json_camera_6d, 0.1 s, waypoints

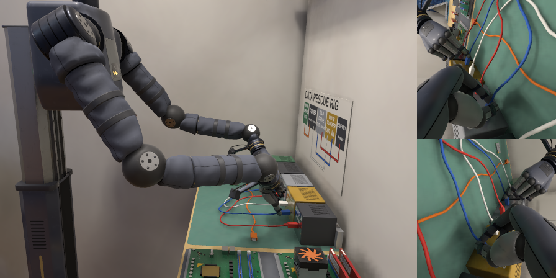R 217 215 983, 53 80 27, -15 -22 96, 0, tips 22 41 123, 17 57 126, 6 44 67, -10 40 59, -21 40 54. L 230 172 1172, 53 85 5, 25 -21 95, 0, tips 21 -40 123, 16 -57 126, 6 -44 67, -9 -40 59, -21 -40 53. Base. Camera 466, 2 -97 -22
{"right": {"position": [0.217, 0.215, 0.983], "rotation": [-0.832, 0.554, -0.004, -0.151, -0.220, 0.964], "gripper": 0.000, "thumb": [0.022, 0.041, 0.123], "index": [0.017, 0.057, 0.126], "middle": [0.006, 0.044, 0.067], "ring": [-0.010, 0.040, 0.059], "little": [-0.021, 0.040, 0.054]}, "left": {"position": [0.230, 0.172, 1.172], "rotation": [-0.811, 0.491, 0.318, 0.246, -0.208, 0.947], "gripper": 0.000, "thumb": [0.021, -0.040, 0.123], "index": [0.016, -0.057, 0.126], "middle": [0.006, -0.044, 0.067], "ring": [-0.009, -0.040, 0.059], "little": [-0.021, -0.040, 0.053]}, "base": [0.000, 0.000, 0.000]}

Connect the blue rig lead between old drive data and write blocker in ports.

{"right": {"position": [0.232, 0.217, 0.981], "rotation": [-0.824, 0.567, 0.010, -0.140, -0.219, 0.966], "gripper": 0.000, "thumb": [0.016, 0.046, 0.121], "index": [0.018, 0.045, 0.122], "middle": [0.006, 0.044, 0.064], "ring": [-0.010, 0.042, 0.058], "little": [-0.021, 0.040, 0.053]}, "left": {"position": [0.241, 0.173, 1.172], "rotation": [-0.811, 0.505, 0.293, 0.212, -0.213, 0.954], "gripper": 0.000, "thumb": [0.015, -0.040, 0.123], "index": [0.017, -0.051, 0.124], "middle": [0.007, -0.044, 0.067], "ring": [-0.010, -0.042, 0.059], "little": [-0.021, -0.040, 0.053]}, "base": [0.001, 0.000, -0.001]}
